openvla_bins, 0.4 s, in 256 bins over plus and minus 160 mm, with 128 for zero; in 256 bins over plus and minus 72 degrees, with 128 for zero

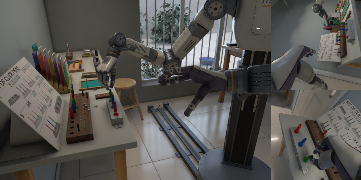R -121 -16 934, 5 93 35, -54 32 -78, 5, tips 15 32 125, 15 61 125, 6 44 75, -10 40 67, -21 39 59. L 114 18 572, -81 58 4, 49 72 -49, 96, tips 15 12 123, 21 -106 124, 4 -106 125, -13 -107 122, -28 -104 102. Base. Camera 453, -4 -92 -39

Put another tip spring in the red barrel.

113 121 101 130 129 130 15 128 128 128 128 128 128 128 128 128 128 128 128 128 128 128 128 128 128 128 128 128 255 128 128 128 128 128 128 128 128 128 128 128 128 128 128 128 128 128 128
